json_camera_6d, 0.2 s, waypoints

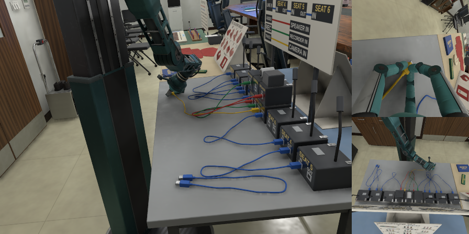R -19 -138 1446, -24 28 93, 63 -68 37, 7, tips 0 -15 152, 3 2 147, -13 8 152. Base. Camera 508, -10 -90 -43
{"arm": {"position": [-0.019, -0.138, 1.446], "rotation": [-0.736, -0.677, 0.018, 0.635, -0.680, 0.367], "gripper": 0.007, "thumb": [0.000, -0.015, 0.152], "index": [0.003, 0.002, 0.147], "middle": [-0.013, 0.008, 0.152]}, "base": [0.000, 0.000, 0.000]}

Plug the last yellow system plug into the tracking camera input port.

{"arm": {"position": [-0.019, -0.137, 1.446], "rotation": [-0.736, -0.677, 0.019, 0.635, -0.680, 0.367], "gripper": 0.000, "thumb": [0.000, 0.001, 0.144], "index": [-0.005, -0.003, 0.141], "middle": [0.008, -0.004, 0.138]}, "base": [0.000, 0.000, 0.001]}
